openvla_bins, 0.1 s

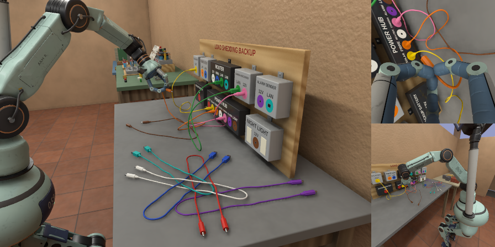R -85 -154 1144, 62 78 -1, -44 35 83, 2, tips 0 -7 130, 9 4 133, -9 4 133. Base. Camera 424, -4 -93 -35

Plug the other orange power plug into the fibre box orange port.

135 120 134 125 112 118 0 128 128 128 128 128 128 128 128 128 128 128 128
